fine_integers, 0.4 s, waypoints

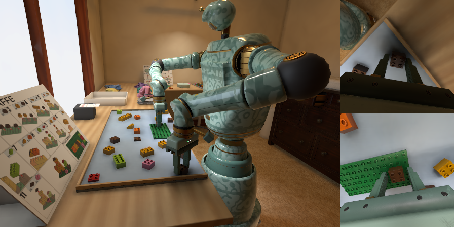R 410 -82 32, 0 0 -100, 3 -100 0, 48. L 382 343 26, 0 0 -100, 80 60 0, 39. Base. Camera 526 848 377, -18 -94 -30, -98 18 3
40984,-8215,3164,-31377,-456,-42,4847,38246,34298,2622,-14029,-28060,-14,3945,0,0,0

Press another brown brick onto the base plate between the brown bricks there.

40987,-8214,3156,-31385,-449,-13,4847,38220,34312,5457,-14023,-28078,-19,3945,-1,-2,0
